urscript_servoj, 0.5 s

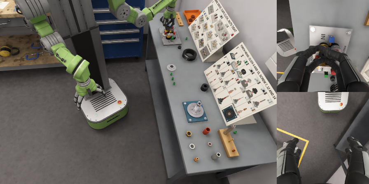R joints -6 -39 96 55 119 149 35, 430 -160 974, 0 0 -100, 0 100 0, 126, tips 18 -74 147, 18 74 147, -18 74 147, -18 -74 147. L joints 91 12 27 69 54 -140 -151, 70 668 872, 0 0 -100, 40 92 0, 0, tips 20 -4 141, 18 -10 148, -18 1 143, -18 8 147. Torso joints 745. Base. Camera 950 -231 1761, -45 32 -83, 56 83 2
servoj([-0.1031, -0.6731, 1.6795, 0.9638, 2.0854, 2.5955, 0.6136]) # right
rq_move(0) # right
set_thumb([0.018, -0.074, 0.147]) # right
set_index([0.018, 0.074, 0.147]) # right
set_middle([-0.018, 0.074, 0.147]) # right
set_ring([-0.018, -0.074, 0.147]) # right
servoj([1.5926, 0.2168, 0.4706, 1.2111, 0.9389, -2.4434, -2.6326]) # left
rq_move(255) # left
set_thumb([0.020, -0.004, 0.141]) # left
set_index([0.018, -0.010, 0.148]) # left
set_middle([-0.018, 0.001, 0.143]) # left
set_ring([-0.018, 0.008, 0.147]) # left
set_torso([0.745])
set_base([0.000, 0.000, 0.0000])

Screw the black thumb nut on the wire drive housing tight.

servoj([-0.1039, -0.6729, 1.6802, 0.9631, 2.0845, 2.5961, 0.6139]) # right
servoj([1.5929, 0.2245, 0.4580, 1.2140, 0.9371, -2.4370, -2.6962]) # left
set_thumb([0.018, -0.015, 0.133]) # left
set_index([0.018, 0.027, 0.121]) # left
set_middle([-0.018, 0.025, 0.125]) # left
set_ring([-0.018, -0.027, 0.122]) # left
set_base([0.000, 0.000, -0.0001])
